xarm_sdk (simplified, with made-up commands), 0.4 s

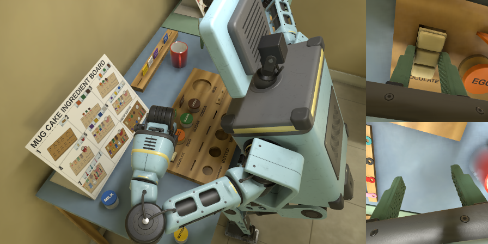R 402 -311 146, 0 0 -100, 89 45 0, 64. L 395 200 55, 0 -1 -100, -1 -100 1, 33. Base. Camera 143 640 941, 22 -54 -81, -93 -37 -1
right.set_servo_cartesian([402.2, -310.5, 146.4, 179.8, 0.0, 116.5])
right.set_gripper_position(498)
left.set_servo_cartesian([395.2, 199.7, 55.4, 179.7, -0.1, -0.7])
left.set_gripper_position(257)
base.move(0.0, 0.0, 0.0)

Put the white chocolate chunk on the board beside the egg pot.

left.set_servo_cartesian([394.7, 199.8, 45.9, 180.2, -1.2, -0.2])
left.set_gripper_position(0)
base.move(-0.2, -0.2, 0.0)
